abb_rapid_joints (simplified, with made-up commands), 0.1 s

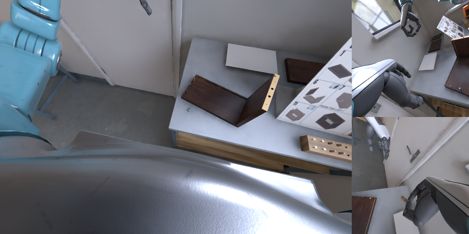R joints 106 14 -48 61 71 -102 5, 605 -102 1136, -16 -8 -98, 77 61 -18, 0, tips 17 36 107, 19 53 108, 7 45 64. L joints 77 36 -32 98 78 -85 3, 566 147 1068, 4 -23 -97, -68 71 -19, 41, tips 16 -10 125, 15 -88 125, 6 -43 74. Torso joints 235. Base. Head 12 69. Camera 153 11 1263, 35 7 -93, 21 -98 0
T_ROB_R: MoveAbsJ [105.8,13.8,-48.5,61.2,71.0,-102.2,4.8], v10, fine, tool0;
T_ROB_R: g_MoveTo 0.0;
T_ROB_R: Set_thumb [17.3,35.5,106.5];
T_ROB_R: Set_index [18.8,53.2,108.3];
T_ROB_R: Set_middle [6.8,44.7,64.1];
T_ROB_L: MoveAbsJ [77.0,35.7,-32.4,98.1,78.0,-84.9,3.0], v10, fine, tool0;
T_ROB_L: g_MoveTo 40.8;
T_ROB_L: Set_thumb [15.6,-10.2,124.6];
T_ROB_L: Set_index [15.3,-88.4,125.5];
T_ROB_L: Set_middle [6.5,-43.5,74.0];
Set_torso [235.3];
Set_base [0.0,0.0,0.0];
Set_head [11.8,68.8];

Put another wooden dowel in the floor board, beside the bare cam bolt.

T_ROB_R: MoveAbsJ [100.8,18.1,-51.8,69.2,71.7,-104.9,13.1], v400, fine, tool0;
T_ROB_R: Set_thumb [18.0,39.4,104.8];
T_ROB_R: Set_index [19.9,50.1,106.2];
T_ROB_R: Set_middle [6.8,44.8,64.0];
T_ROB_L: MoveAbsJ [65.4,36.6,-28.5,106.8,78.3,-75.0,5.0], v500, fine, tool0;
T_ROB_L: g_MoveTo 25.9;
T_ROB_L: Set_thumb [15.6,-20.2,124.6];
T_ROB_L: Set_index [15.3,-76.4,125.5];
T_ROB_L: Set_middle [6.5,-43.5,74.1];
Set_torso [236.6];
Set_base [-0.2,-0.1,0.0];
